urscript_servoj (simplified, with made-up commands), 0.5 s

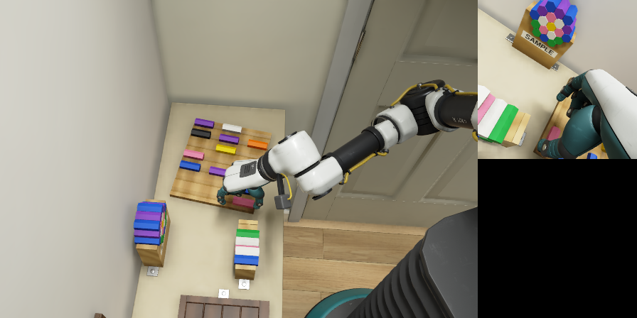R joints -21 41 117 12 -62 50, 363 -402 108, 3 5 -100, 91 -42 0, 42, tips 15 8 125, 15 86 126, 6 43 74, -10 41 66, -22 39 60. Torso joints 452. Camera 533 33 1040, -19 -50 -85, -95 32 2
servoj([-0.3746, 0.7140, 2.0486, 0.2116, -1.0735, 0.8768])
rq_move(145)
set_thumb([0.015, 0.008, 0.125])
set_index([0.015, 0.086, 0.126])
set_middle([0.006, 0.043, 0.074])
set_ring([-0.010, 0.041, 0.066])
set_little([-0.022, 0.039, 0.060])
set_torso([0.452])

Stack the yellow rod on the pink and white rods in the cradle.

servoj([-0.5630, 1.0619, 1.7860, 0.3376, -0.6647, 1.1293])
rq_move(144)
set_index([0.015, 0.086, 0.125])
set_ring([-0.010, 0.040, 0.066])
set_little([-0.021, 0.039, 0.060])
